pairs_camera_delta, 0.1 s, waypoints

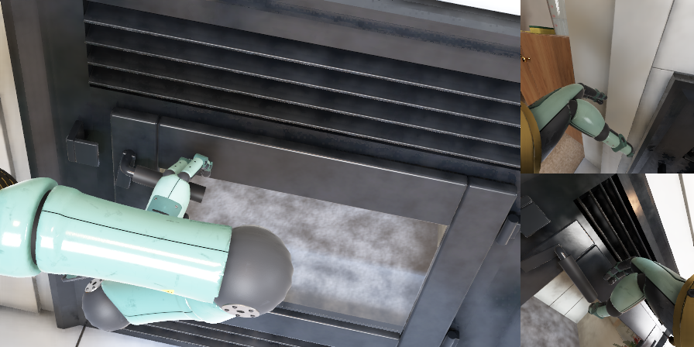R -85 25 928, 27 -5 96, 30 -94 -13, 49, tips 13 8 104, 18 70 105, 3 70 105. L -372 -165 791, 51 12 85, 62 63 -46, 81, tips 13 10 103, 18 -89 104, 3 -89 105. Camera 1195, 10 -68 -72

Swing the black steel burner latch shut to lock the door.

R: position x=-6 y=-1 z=+7 grip=-11 thumb thumb_x=+0 thumb_y=+8 thumb_z=+0 index index_x=+0 index_y=-7 index_z=+0 middle middle_x=+0 middle_y=-7 middle_z=+0 | L: position x=+0 y=+0 z=+0 rotation rx=-0.1 ry=+0.0 rz=+0.0
